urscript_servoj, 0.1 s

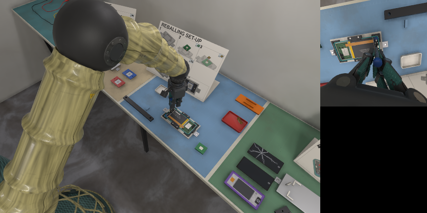R joints 141 11 -6 100 -7 -41 38, 755 -361 95, 0 1 -100, 69 72 0, 8. Torso joints 548. Base. Camera 218 -550 856, 52 26 -81, 44 -90 -1
servoj([2.4627, 0.1962, -0.0975, 1.7405, -0.1258, -0.7140, 0.6567])
rq_move(236)
set_torso([0.548])
set_base([0.000, 0.000, 0.0000])

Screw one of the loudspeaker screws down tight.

servoj([2.4645, 0.1568, -0.1329, 1.7539, -0.0624, -0.6965, 0.7724])
rq_move(240)
set_base([0.000, 0.000, -0.0001])
